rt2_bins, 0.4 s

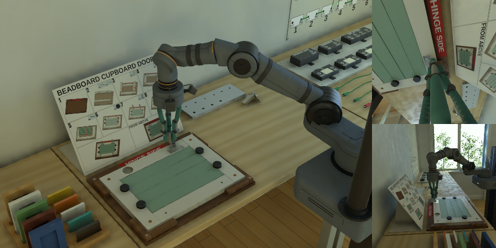R 586 306 865, 0 -1 -100, 87 50 -1, 18. Base. Camera -551 1122 1906, 64 -50 -58, -62 -79 0

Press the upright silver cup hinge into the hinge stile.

0 128 128 123 128 128 128 197 128 128 128
